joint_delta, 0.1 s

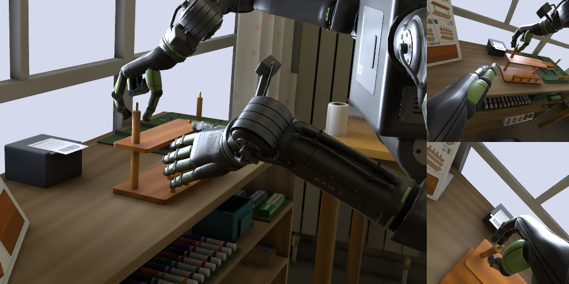R joints 99 26 -101 106 55 -83 95, 521 -63 169, 5 -2 -100, 98 -17 6, 24, tips 15 27 124, 24 67 125, 6 67 125, -10 42 59, -22 41 52. L joints -5 52 11 122 103 -71 21, 336 202 158, -34 -74 -57, -93 37 7, 30, tips 56 -104 74, 27 -144 97, 4 -154 102, -18 -145 97, -40 -123 85. Torso joints 385. Base. Camera 372 1247 469, 0 -97 -26, -100 -1 6

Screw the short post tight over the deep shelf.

R490592509519527703217501t500499500i499500500m500501501r500498506l501498506 L500500501499501499499499t500500501i500500500r500500500l500500499 B500500500
